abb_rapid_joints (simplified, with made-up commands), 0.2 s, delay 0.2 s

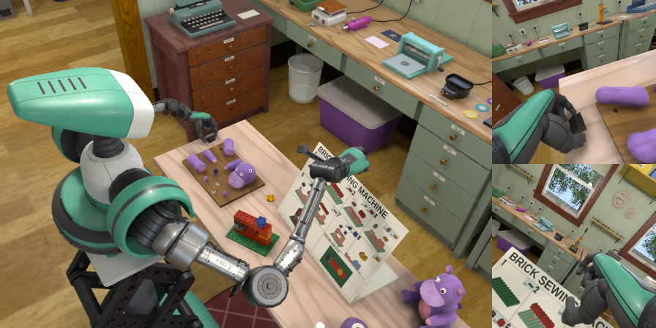R joints 46 51 -29 99 47 -53 27, 622 -242 294, 39 17 -90, 91 9 41, 28, tips 16 17 107, 16 77 108, 6 44 74, -10 40 66, -21 39 59. L joints 13 56 -16 79 81 -39 -2, 517 421 19, 9 -38 -92, -99 -8 -6, 25, tips 15 -20 125, 15 -75 125, 6 -44 74, -10 -40 66, -21 -39 60. Torso joints 306. Base. Camera -188 -869 1254, 41 60 -69, 82 -57 -1
T_ROB_R: MoveAbsJ [46.2,50.9,-29.3,99.5,47.1,-53.1,26.5], v10, fine, tool0;
T_ROB_R: g_MoveTo 28.4;
T_ROB_R: Set_thumb [16.2,16.8,106.9];
T_ROB_R: Set_index [16.4,76.7,107.8];
T_ROB_R: Set_middle [6.1,43.7,74.1];
T_ROB_R: Set_ring [-10.0,40.0,65.8];
T_ROB_R: Set_little [-21.2,39.2,59.4];
T_ROB_L: MoveAbsJ [13.1,55.6,-16.3,78.6,80.6,-38.8,-1.8], v10, fine, tool0;
T_ROB_L: g_MoveTo 24.5;
T_ROB_L: Set_thumb [15.3,-19.6,124.5];
T_ROB_L: Set_index [15.3,-74.6,125.4];
T_ROB_L: Set_middle [6.2,-43.7,74.4];
T_ROB_L: Set_ring [-10.0,-40.2,66.1];
T_ROB_L: Set_little [-21.2,-39.0,59.9];
Set_torso [306.3];
Set_base [0.0,0.0,0.0];

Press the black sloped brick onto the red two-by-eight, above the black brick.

T_ROB_R: g_MoveTo 28.5;
T_ROB_R: Set_thumb [15.4,16.5,106.9];
T_ROB_R: Set_index [16.4,76.6,107.7];
T_ROB_R: Set_middle [6.1,43.7,74.2];
T_ROB_R: Set_ring [-10.1,40.0,65.8];
T_ROB_R: Set_little [-21.6,39.5,59.3];
T_ROB_L: g_MoveTo 13.6;
T_ROB_L: Set_thumb [15.4,-26.7,124.6];
T_ROB_L: Set_index [15.5,-65.8,125.5];
T_ROB_L: Set_middle [6.8,-43.7,74.6];
T_ROB_L: Set_ring [-10.0,-40.0,66.2];
T_ROB_L: Set_little [-21.3,-38.6,59.5];
